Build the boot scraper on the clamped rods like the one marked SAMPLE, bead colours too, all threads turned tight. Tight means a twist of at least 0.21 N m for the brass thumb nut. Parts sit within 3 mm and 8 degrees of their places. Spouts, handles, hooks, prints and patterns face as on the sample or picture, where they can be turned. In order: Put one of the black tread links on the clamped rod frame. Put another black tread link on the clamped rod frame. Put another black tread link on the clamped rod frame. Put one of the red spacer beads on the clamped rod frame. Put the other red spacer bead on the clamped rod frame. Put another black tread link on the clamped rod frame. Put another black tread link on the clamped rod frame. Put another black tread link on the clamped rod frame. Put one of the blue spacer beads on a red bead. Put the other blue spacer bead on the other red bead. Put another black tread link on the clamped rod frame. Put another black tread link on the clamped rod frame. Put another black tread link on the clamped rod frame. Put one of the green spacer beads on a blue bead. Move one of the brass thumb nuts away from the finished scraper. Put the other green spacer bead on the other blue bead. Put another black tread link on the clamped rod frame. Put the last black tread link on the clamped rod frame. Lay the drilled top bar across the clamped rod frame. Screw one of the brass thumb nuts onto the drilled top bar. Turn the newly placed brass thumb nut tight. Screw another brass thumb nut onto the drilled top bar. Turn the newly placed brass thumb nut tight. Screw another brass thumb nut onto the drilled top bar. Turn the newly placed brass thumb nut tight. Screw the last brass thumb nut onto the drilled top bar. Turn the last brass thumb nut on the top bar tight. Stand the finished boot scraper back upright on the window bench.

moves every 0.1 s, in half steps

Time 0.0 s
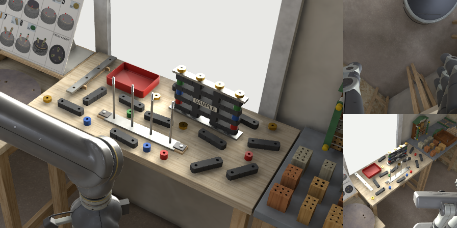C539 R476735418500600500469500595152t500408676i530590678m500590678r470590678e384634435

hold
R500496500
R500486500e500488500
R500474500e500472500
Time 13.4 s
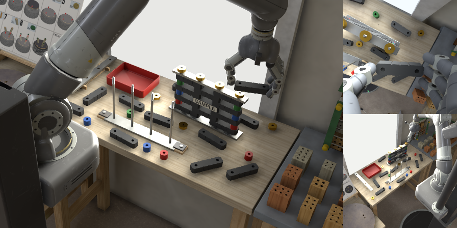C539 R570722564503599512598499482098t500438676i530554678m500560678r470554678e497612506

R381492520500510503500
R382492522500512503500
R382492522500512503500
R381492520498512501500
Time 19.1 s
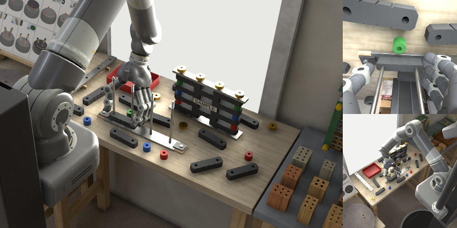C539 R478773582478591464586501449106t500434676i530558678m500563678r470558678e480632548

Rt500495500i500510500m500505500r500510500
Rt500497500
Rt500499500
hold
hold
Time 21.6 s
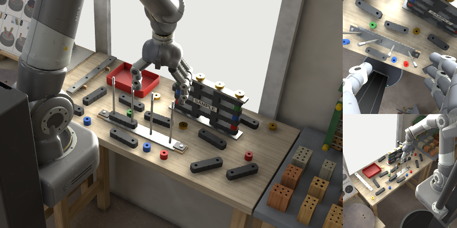C539 R509731559501600506599500484115t500430676i530568678m500568678r470568678e463593499

R594542436496464501500
R593542434494464499500
R592542435496464498500
R585552440496466498500
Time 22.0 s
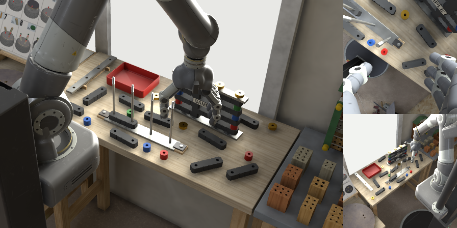C539 R530740544499600503599501512115t500430676i530568678m500568678r470568678e479599499

R579566445496470498500
R558582460498474497500
R536590474498478497500
R518580487498486497500
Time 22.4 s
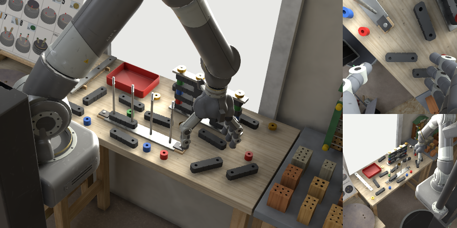C539 R543758535499600501595501532115t500430676i530568678m500568678r470568678e495609501

R506560498498492497500
R500532503
R498510501
hold
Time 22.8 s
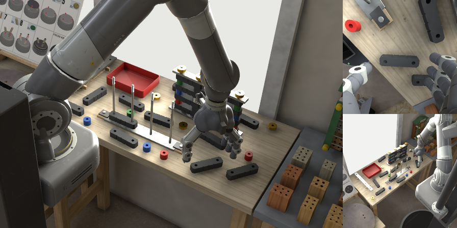C539 R544766534500600500593500536115t500430676i530568678m500568678r470568678e500614504

hold
hold
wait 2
R498500501
hold
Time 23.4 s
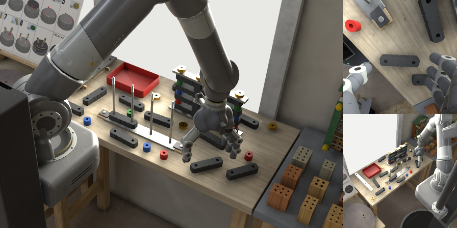C539 R544766534500600500593500536115t500430676i530568678m500568678r470568678e500614504

hold
hold
R503516500501498502500
R501532502
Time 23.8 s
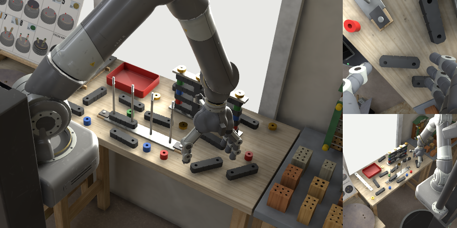C539 R544769534499600500593501537115t500430676i530568678m500568678r470568678e501615504

R501540502
R500538500
R500528500e517518503
R500516500
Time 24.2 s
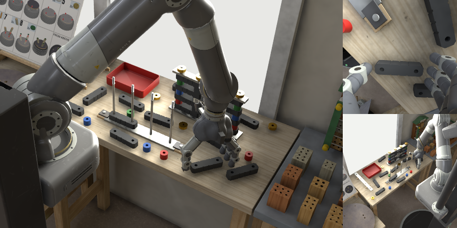C539 R544776535499600500593501536115t500430676i530568678m500568678r470568678e506620506

R500508500
hold
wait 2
Rt500506500i500496500m500496500r500496500
Ri500489500m500489500r500489500
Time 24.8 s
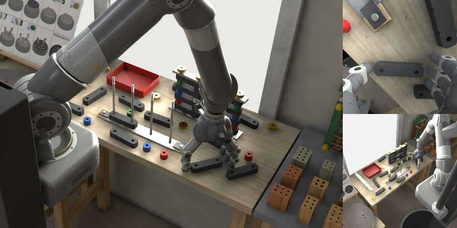C539 R544777535499600500593501537113t500430676i530567678m500567678r470567678e506621506

Ri500490500m500490500r500490500
Ri500495500m500495500r500495500
Ri500498500m500498500r500498500
Rt500502500m500499500
Rt500504500
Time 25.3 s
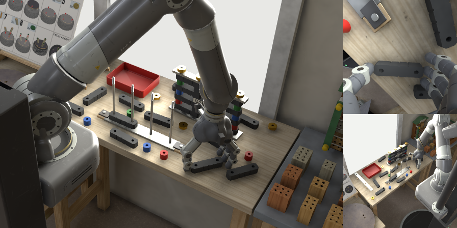C539 R544777535499600500593501537100t500436676i530558678m500559678r470558678e506621506

Rt500502500
Rt500506500i500498500m500497500r500498500
Rt500510500i500495500m500494500r500495500
R500494500t500513500i500494500m500492500r500494500
R499468498t500511500
R499436498i500496500m500491500r500496500
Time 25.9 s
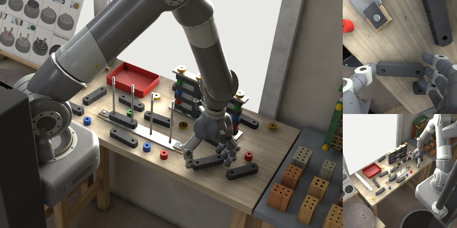C539 R544772534500600500593500537096t500441676i530552678m500560678r470552678e505619505

R497410502t500505500i500498500m500491500r500498500
R492396506500502500500t500503500i500501500m500492500r500501500
R481396514500514500500t500502500m500493500
R469400525498526501500t500501500i500502500m500494500r500502500
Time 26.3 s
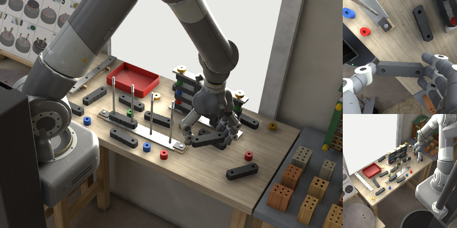C539 R541749537500600501596499530097t500440676i530552678m500560678r470552678e491606500

R453412537500538503500i500502500r500502500
R443422547500548503500t500501500m500495500
R435432553498552501500
R428438558498554501500i500501500r500501500
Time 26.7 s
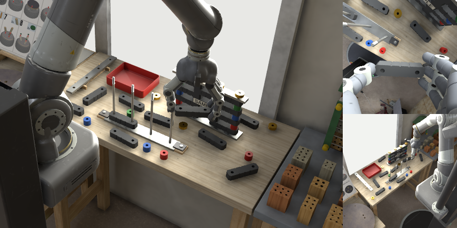C539 R528732547500600500600500493098t500438676i530553678m500560678r470553678e474597500

R426440559501554502500i500501500r500501500
R428446558501552502500t500501500
R432468552501544502500
R439494549501534502500i500501500
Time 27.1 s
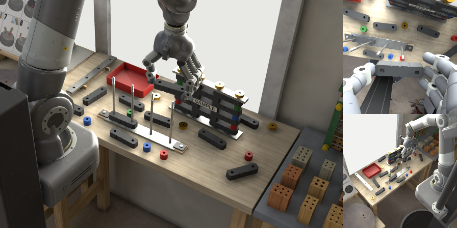C539 R512723560500600501591500457098t500438675i530554678m500559678r470554678e462593500

R461522531498522501500r500501500
R482538513498512501500
R497528502
R500508500
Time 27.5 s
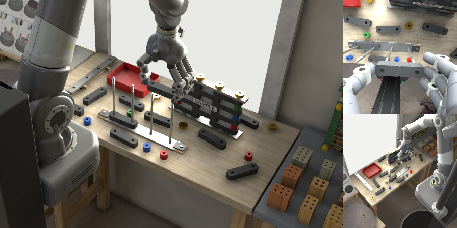C539 R509729563500600500587500450098t500437675i530554678m500559678r470554678e463594504

hold
hold
R503510500e513504501
R504520499498500501500m500496500
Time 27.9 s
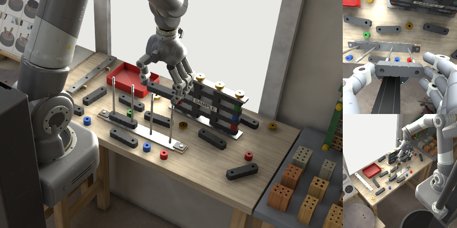C539 R508730563499600500587501450098t500437675i530554678m500559678r470555678e464595504

R504518499
R501512502
R500510500
R500510500
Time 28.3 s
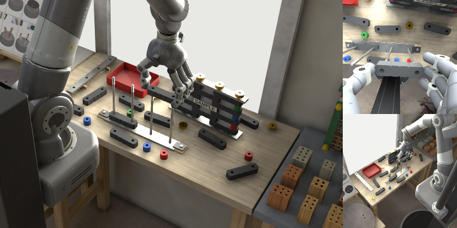C539 R509733563499600500587501450098t500437675i530554678m500559678r470555678e466596506

R500508500
hold
hold
hold
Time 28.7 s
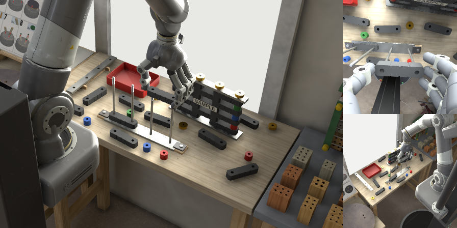C539 R509734563499600500587501450098t500437675i530554678m500559678r470555678e467596506

R500526500498500501500
R501552502497500502500
R502562503486500508500
R504560505475500513500
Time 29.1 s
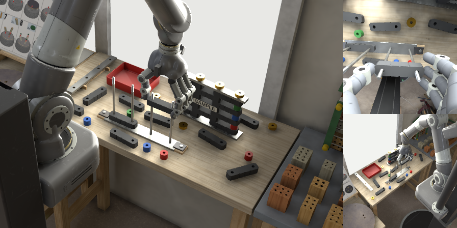C539 R509745563494600492587501450098t500437675i530554678m500559678r470555678e472601513

R502558506470500517500
R502558506470500517500
R502560506470500517500
R504562505472500516500
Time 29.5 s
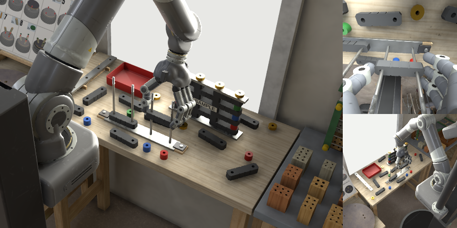C539 R509758564481593469587501450099t500437675i530554678m500559678r470555678e484616530

R502568503483500510500
R501568502494500505500
R500554500
R500540500
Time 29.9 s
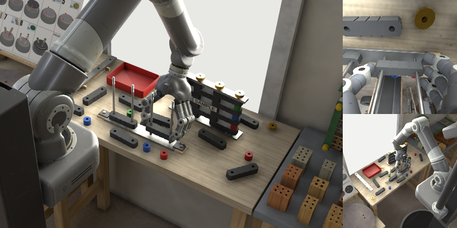C539 R509771564478591464587501450099t500437675i530554678m500559678r470555678e490629539

R500522500
hold
hold
Rm500497500
